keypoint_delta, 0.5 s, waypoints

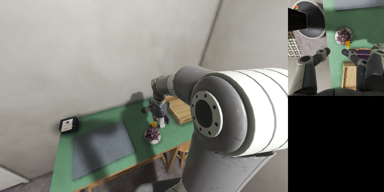R 81 579 451, 0 100 1, -31 -1 95, 35, tips 0 -30 176, 30 115 165, 0 28 178, -30 123 158. Base. Camera 854, 0 63 78, 100 0 0

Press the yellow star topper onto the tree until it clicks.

R501499489500500502503501493t500500500i500508494m500500500r500502498 B501500500
